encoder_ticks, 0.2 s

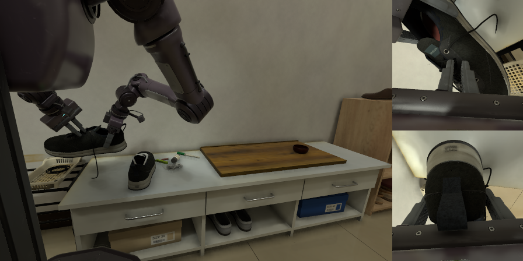R joints 27 31 -34 99 -74 -35 21, 489 -74 569, 24 42 -88, -97 0 -26, 81. L joints 44 42 -71 121 -45 -54 169, 451 16 617, 55 -32 -77, -47 64 -60, 11. Torso joints 471. Base. Camera -331 -235 808, 93 -25 -25, -25 -97 2
2351,2406,1662,3169,1210,1646,2289,81,2553,2523,1238,3422,1536,1428,3972,11,471,0,0,2048

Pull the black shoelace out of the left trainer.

2349,2407,1665,3172,1211,1651,2288,71,2538,2519,1238,3410,1574,1426,3932,8,471,0,0,2048
